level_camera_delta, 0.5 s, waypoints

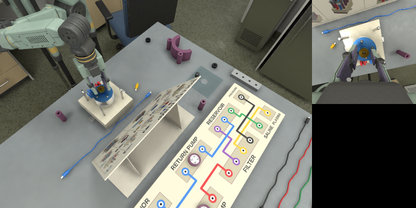R -196 638 414, 9 99 -13, -82 0 -57, 36. Base. Camera 783, 2 88 47, 100 -3 0

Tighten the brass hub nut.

R501502498514500510500 B501500500
